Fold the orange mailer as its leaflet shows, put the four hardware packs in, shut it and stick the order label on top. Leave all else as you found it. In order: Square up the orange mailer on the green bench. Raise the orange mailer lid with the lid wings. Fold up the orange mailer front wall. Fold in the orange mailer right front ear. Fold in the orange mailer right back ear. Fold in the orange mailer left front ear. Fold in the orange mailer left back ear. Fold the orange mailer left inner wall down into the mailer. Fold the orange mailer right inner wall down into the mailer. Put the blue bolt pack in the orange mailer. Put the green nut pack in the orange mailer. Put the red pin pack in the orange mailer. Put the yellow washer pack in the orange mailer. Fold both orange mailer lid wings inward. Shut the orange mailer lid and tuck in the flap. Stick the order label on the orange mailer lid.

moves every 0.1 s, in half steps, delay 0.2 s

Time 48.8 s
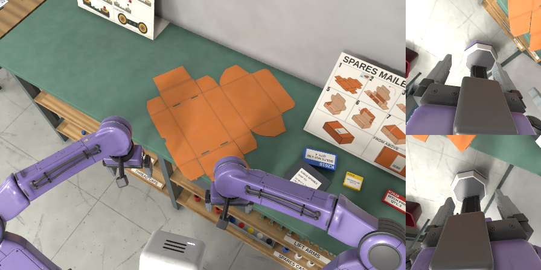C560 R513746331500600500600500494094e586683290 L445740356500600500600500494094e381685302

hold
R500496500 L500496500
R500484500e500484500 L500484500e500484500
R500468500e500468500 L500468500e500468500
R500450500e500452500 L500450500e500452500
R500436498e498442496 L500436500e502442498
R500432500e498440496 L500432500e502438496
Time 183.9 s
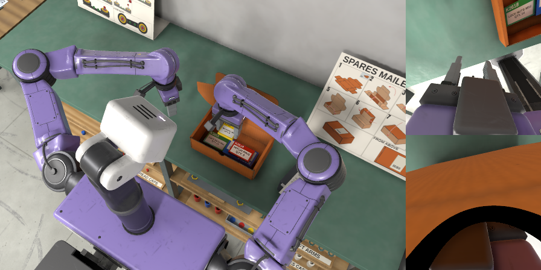C560 R514757400501600499585499448053e560682333 L468744416497600502540503409050e386684406

R494586504e492548516
R496558500
R498532500
hold
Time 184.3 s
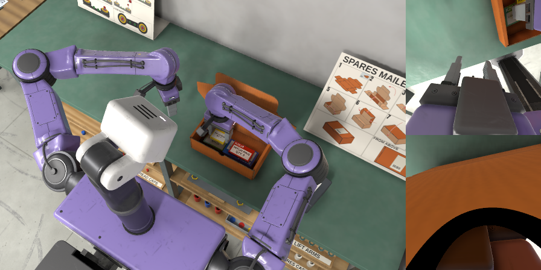C560 R510773404500600500585500448053e556691339 L468744416497600503540503409050e386684406

R500506500
hold
hold
R500502500500500500513
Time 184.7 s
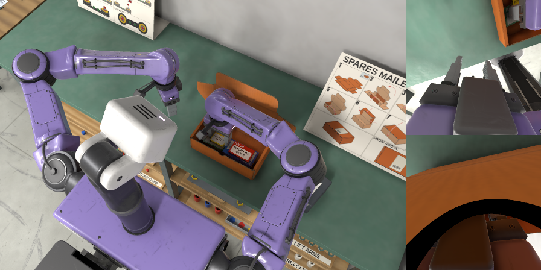C560 R509777404500600500585500448053e556693340 L468744416497600503540503409050e386684406

hold
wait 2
R500482500
R500446500
R504400496e512444480
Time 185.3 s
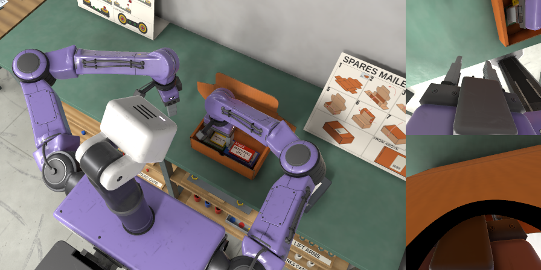C560 R509777404500600500585500448066e555693340 L468744416497600502540503409050e386684406

R512364488e518428470
R537360463500494500500e543428447
R573384429500484500500e577438417
R609416396498466500496e606460387
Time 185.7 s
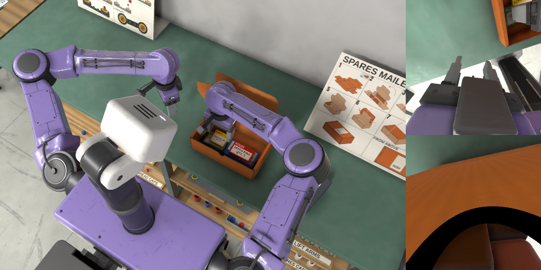C560 R510765403500600500585500448066e557686337 L468744416497600502540503409050e386684406

R634446374498450500500e622484360
R640462366498438500492e618506346
R638472366498432500500e604522341
R626478376498434498496e582526347
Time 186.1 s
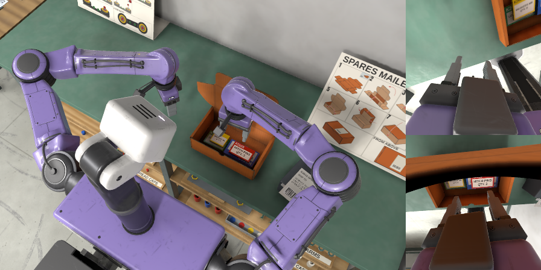C560 R524749391500600501592500460062e571678322 L468744416498600502540503409050e386684406

R612482388498440498500e562532359
R587486415498454498500
R553492447
hold
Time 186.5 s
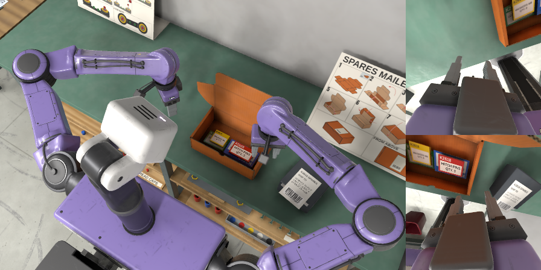C560 R544745371500600501600500494051e586682298 L468744416497600502540503409050e386684406

R508500492
hold
hold
B499500500
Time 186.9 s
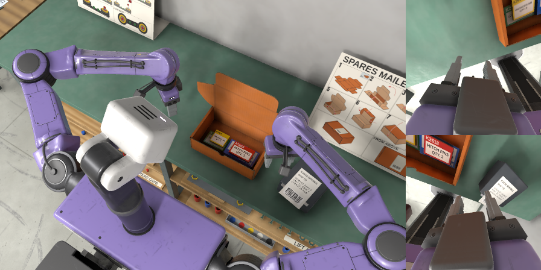C560 R551744364500600501600500506051e588684289 L468744416497600502540503409050e386684406

B490500500
B475500500
B460500500
B452500500
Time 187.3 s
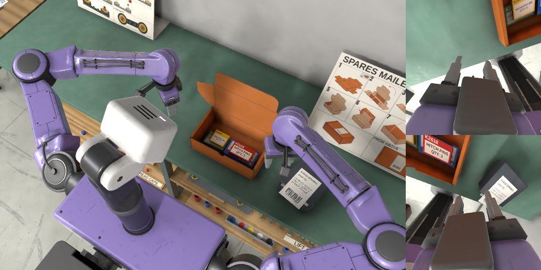C560 R550744364500600500600500506051e588684288 L468744415497600502540503409050e386684405

B453500500
B463500500
B481500500
hold
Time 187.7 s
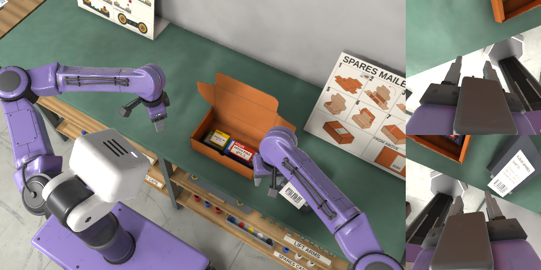C560 R540744348500600501600499506051e579684274 L458744399498600503540504409050e377684391

hold
hold
hold
hold
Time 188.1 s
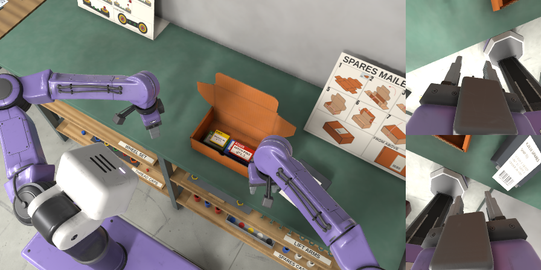C560 R538744344500600500600500506051e576684269 L456744396498600503540503409050e374684386

hold
hold
R521482538500478500500 L530482530500522500500
R541460573502454498500 L563460557500544500500
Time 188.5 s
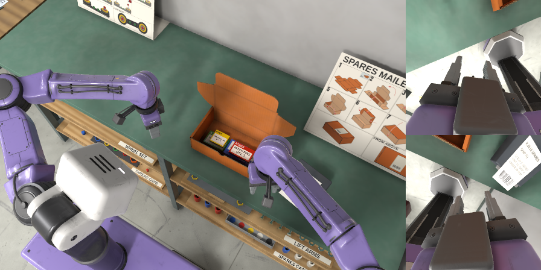C560 R538744344500600500600500506051e576684269 L456744396497600503540503409050e374684387

R564436615502426496500e479496578 L599436589502570498500e600484527
R580426643502410496488e469500598 L624426610502586498488e624490528
R588422659502400496500e458508617 L636422624502596498500e644500524
R590426663502396496484e444512627 L636426630502600498480e658508516
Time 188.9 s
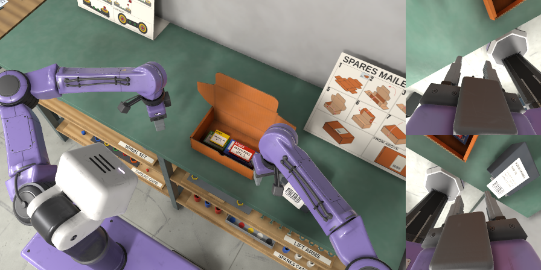C560 R542740350501600501598499519051e575683275 L461741400498600503529503404050e382682389

R586448653504402496500e436522627 L622448626502594496500e658520506
R578474633504414496500e432528617 L602476617502580496500e646530496
R555496591504442496500 L567496583502556498500
hold
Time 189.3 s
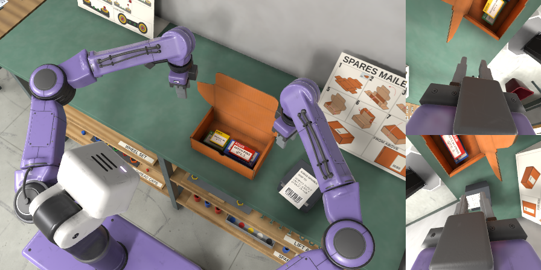C560 R557728378502600502571497570030e567684294 L484728422500600504473504404030e405682392

R512502518 L512502518
R502498504502496498500
L500498500
hold
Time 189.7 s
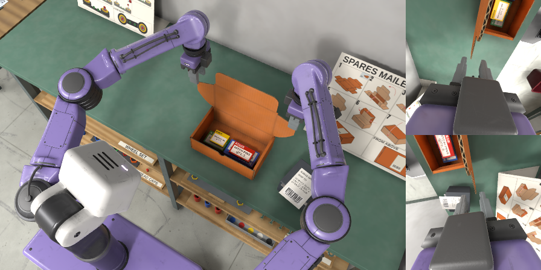C560 R564727389502600504551496586030e560687304 L492727433502600503450504413030e418686391

hold
R502530504502500498500 L500530504502498498500
R502556504504502498492 L500556504504496496492
R502576506 L500576504
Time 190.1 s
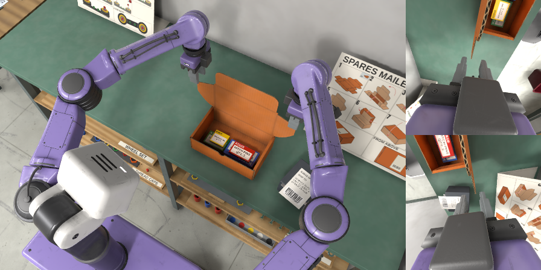C560 R564727389502600504551495586030e560687305 L492727433502600504450505413030e418686391

R502574506e512538498 L502574506
R502552504502500498500 L502552504
R500528502502500498478 L502528502500500500478
L500510498e498512502
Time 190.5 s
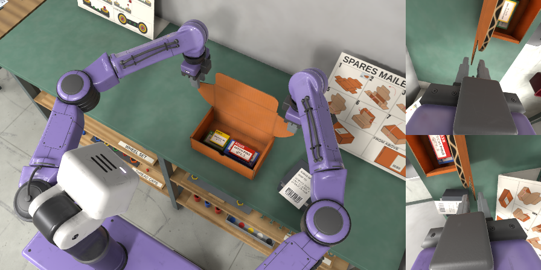C560 R564735390503600505551494586022e562692304 L492735433504600506452507413022e416689392

R500502498500500500500
hold
R500502500500504500500 L500504500500496500500
R494504492502524502500 L496504490500478498500
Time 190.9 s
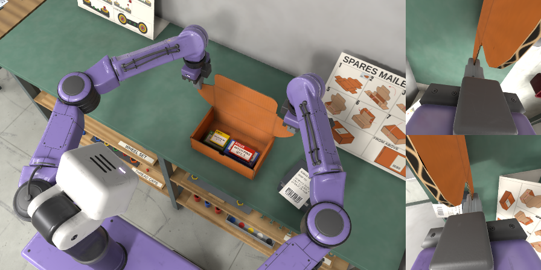C560 R564740390504600506551493586002e562694304 L492740433504600506452507413002e416691392

R486504480504548502500 L492506478500454496500
R474506470506572504500e524482466 L487506464500430494500
R464508465508590504500e525480460 L487508454500414492500
R454510465512600506500e525478456 L491510446502404488500
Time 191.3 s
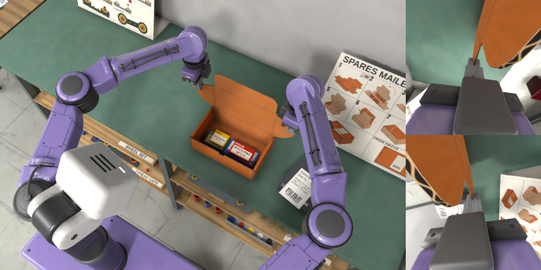C560 R563740389504600506559492580002e563693302 L492740432504600506459507409002e414691393

R446512467514606506500e521476460 L495512440502398486500e458474497
R440514471518608506500e515474464 L501514438504396482500e464474497
R438516477522610508500e510472472 L507516436504396478500e472474494
R436518485524606508500e504472480 L513518438504396476500e478470492
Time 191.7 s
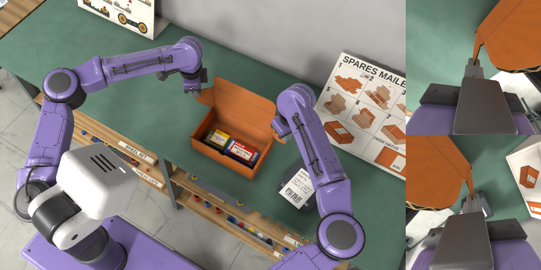C560 R557741384506599510591490541002e568689295 L490741425507599510506510401002e407687393

R438518491526602510500e500474488 L519518442504398472500e490472492
R440522495532594510500e498478492 L521522446506404468500e492474492
R446526497538584505500e500482490 L519526450511416464500e492478494
R456534491544562499500e506490484 L509532456521438462500e484486496
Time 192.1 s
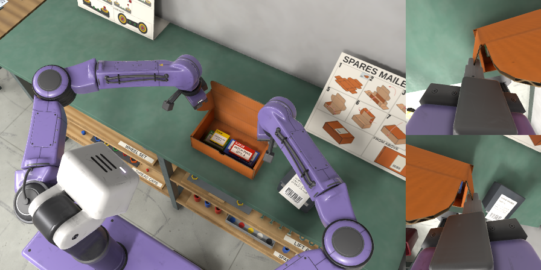C560 R548743381512598519598492483002e569685291 L492743415512598519559508420002e403682392

R468540486548538489500e512500478 L499540464531462464500e476496498
R478548482550518479500e516512476 L494546472541482463500e472508502
R482552478552508473500e514522482 L490552474546492467500e478518506
R486554480550504471500e512532492 L490552478548498467500e490528508
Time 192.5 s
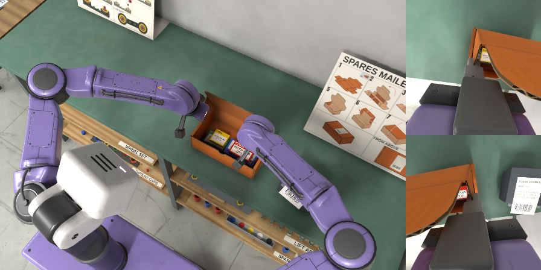C560 R540748380522591535584500446002e569683289 L494748408521591535586500449002e400680391

R488552484548502473500 L490550482546498471500e502534510
R492538490534500482500 L494536488532500480500
R496522494520500490500
hold
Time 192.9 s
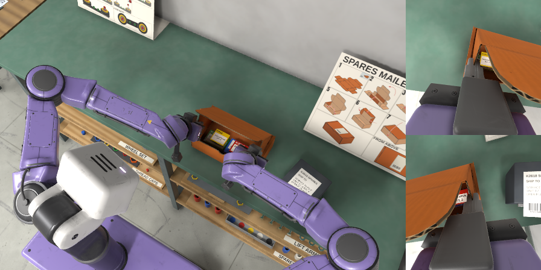C560 R538756377536574557583503444002e572687287 L492756405535574558587497451002e398684392

hold
L500500498500500500500
hold
hold
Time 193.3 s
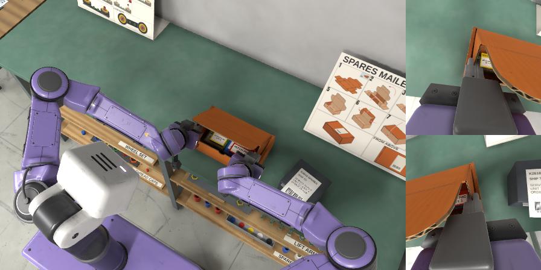C560 R537758376539567563583504444002e572689287 L492758404539567563587496450002e398686393

hold
R500500500
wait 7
R500500500500500500518
hold
hold
hold
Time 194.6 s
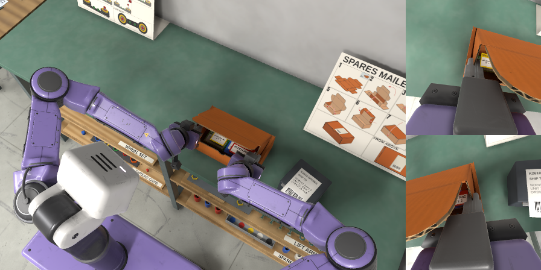C560 R537758376539567563583504444002e572689287 L492758404539567563587496450002e398686393

R498496496
R492486486
R486474472
R489464460
R501462452
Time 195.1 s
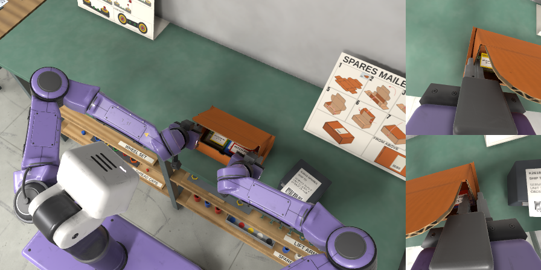C560 R537758376539567563583504444020e572689287 L492758404539567563587496450002e398686393

R529470444
R553478439498500506500
R559488443496498532500
R553490453495498562500
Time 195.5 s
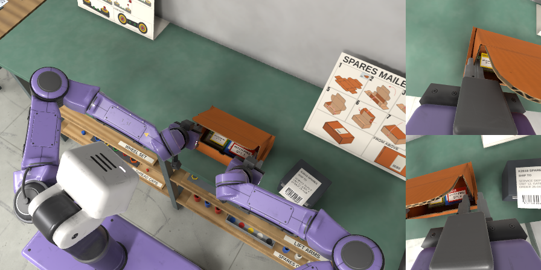C560 R537752369539567563583504445020e574686281 L492758404539567563587496450002e398686393

R541486461493496594500
R532474470494496614504
R514458486496494626500e496546390
R498446504498496630504e497544440
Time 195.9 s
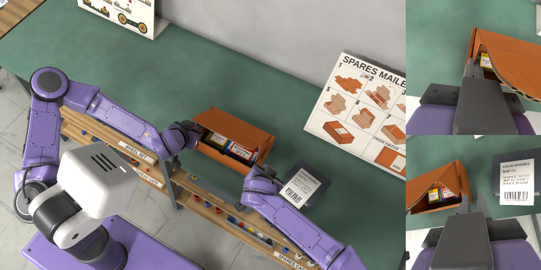C560 R545751360520577561580523445020e578690258 L492758404539567563587496450002e398686393

R482440520498496634500e502540486
R474440530496496636500e506538520
R468440534496494638504e509540540
R468440534496494638500e509548554
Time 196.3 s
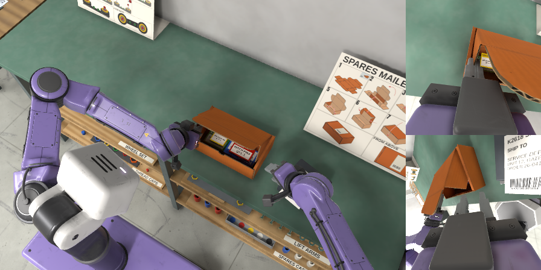C560 R547746358473577558556562445028e578696245 L492758404539567563587496450002e398686393

R470444532496494632500e505558556
R474450530496496620500e503558556
R480462522497496594500
R486478514499498560500
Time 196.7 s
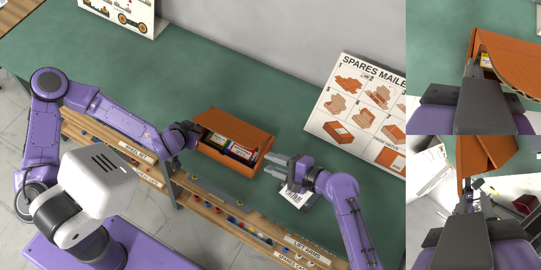C560 R541736363423534554495582442032e579703251 L492758404539567563587496450002e398686393

R492490506498498530503
hold
hold
hold
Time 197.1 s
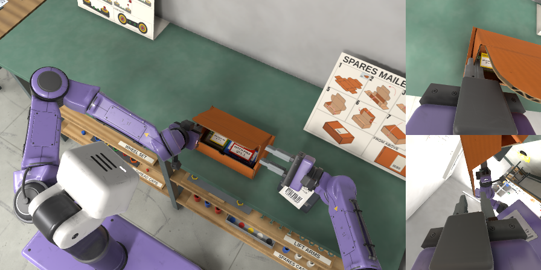C560 R539731366415501553464572441035e579709256 L492758404539567563587496450002e398686393

hold
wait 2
R476502516502500500500
R454502533502500500491
R441502541
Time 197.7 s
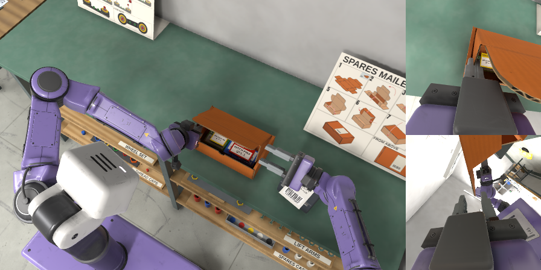C560 R539731366415500553463572441035e579709257 L492758404539567563587496450002e398686393

R443500539
R460500527
R478500514500500500474
hold
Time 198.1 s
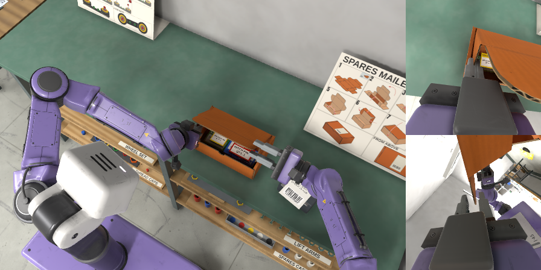C560 R532732372415500553463572441026e579710262 L492758404539567563587497450002e398686393

R498498502
hold
L502500500500500500518
hold
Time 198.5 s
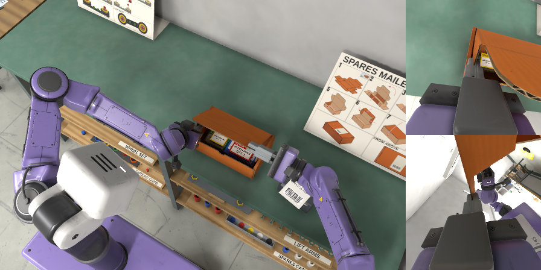C560 R529732373415500553463572441002e579710263 L492758404539567563587496451002e398686393

hold
hold
L498498498
L492486490
L484474482
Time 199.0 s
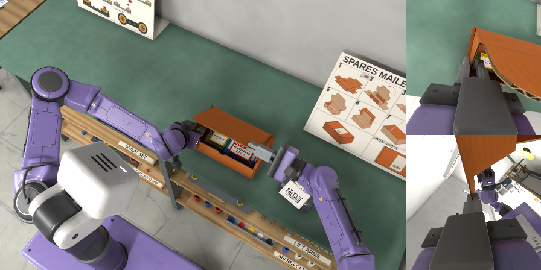C560 R529731373415500553463572441002e579710263 L492758404539567563587496451020e399686393

L472464478
L460464481
L438470499
R498502500504500496500 L422474519
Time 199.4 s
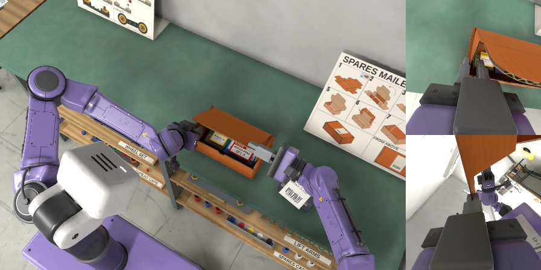C560 R529731373415500553463572441002e579710263 L490755402539567563587496451020e397684392

R496510496528500482500 L424470531
R492520492557500463500 L436456533498504502500e396510471
R492528492581500449500 L456440533494524514500
R496534494593500443500 L474424534486550528500
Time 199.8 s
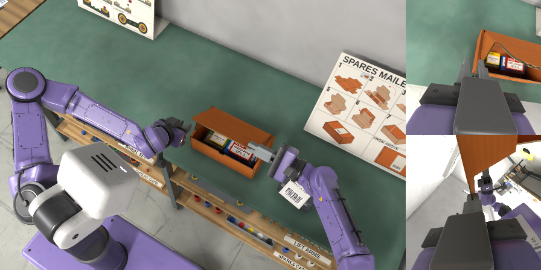C560 R529732373415500553465575444002e579710263 L480751403539567563587496451020e383683390

R500536500597500439500 L506416534481578542500
R502538506599500439500e492542502 L542410529475596550500
R506540512599502439500 L578412519473610556500e584448517
R510540516599502439500 L602420509471616560528e644452532
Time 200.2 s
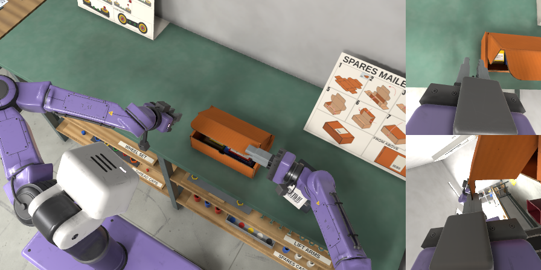C560 R528736372415499552489598483002e579714262 L474741408541576551576503435020e370682384

R516536522597502439500 L618442490469620560500e690466533
R518532526593502441500 L626466472467622560540e726482521
R516522522567502457500 L623492456465620558525e748506501
R510514514540502475500 L619512448467614556528e756528472
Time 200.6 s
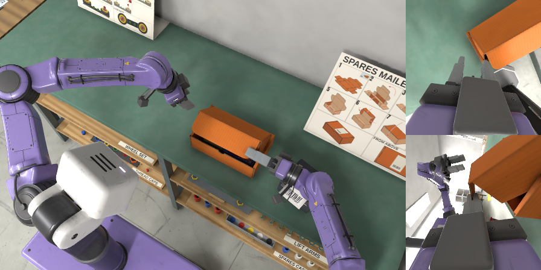C560 R529742374414499552521591536002e577721264 L487728412533593515524507403048e387675387

R504506506 L607528444475594546500e733544453
L595536447482572534500e697552439
L571548459490542520500
L548552473
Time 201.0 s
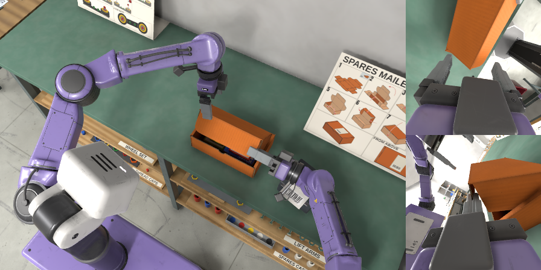C560 R531745376414500552536571560002e576724267 L506728405501599486464487408093e426677386

L524542488
hold
L504510500500500500500
hold
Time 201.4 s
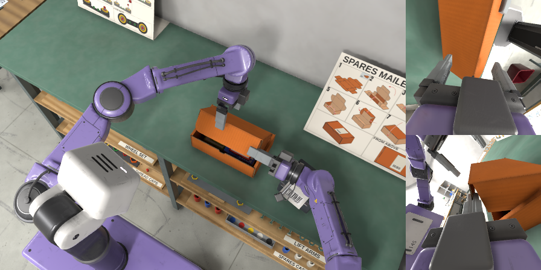C560 R531745377415500552536571560002e576725267 L515735399489598482449479417093e443684379

hold
hold
hold
L494526498502500498500
